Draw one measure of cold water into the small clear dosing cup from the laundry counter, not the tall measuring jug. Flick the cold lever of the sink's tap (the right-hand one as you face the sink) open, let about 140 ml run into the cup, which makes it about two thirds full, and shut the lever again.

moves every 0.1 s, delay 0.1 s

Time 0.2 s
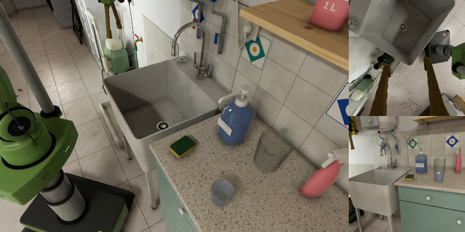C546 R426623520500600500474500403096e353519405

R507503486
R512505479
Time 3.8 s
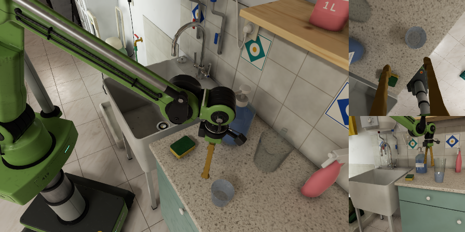C546 R533662353499600501474501404096e406535379

R520515467
R515514475
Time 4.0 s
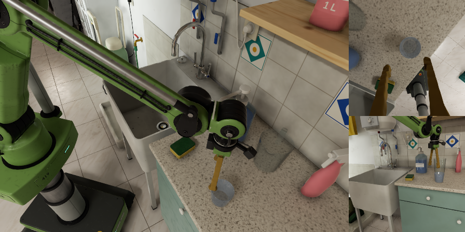C546 R538666345499600501474501404096e412538376

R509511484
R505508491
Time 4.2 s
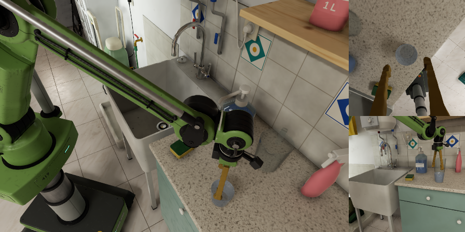C546 R540669342500600501474501403096e415541374

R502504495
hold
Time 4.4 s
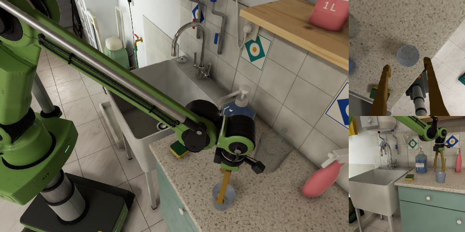C546 R541670341500600501474501403096e416542373

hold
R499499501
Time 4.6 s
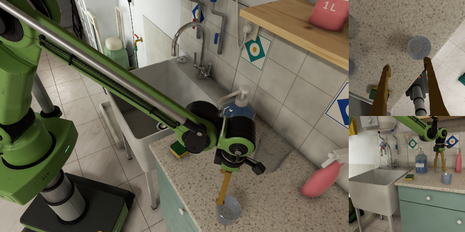C546 R541670340500600500474500403096e416542373

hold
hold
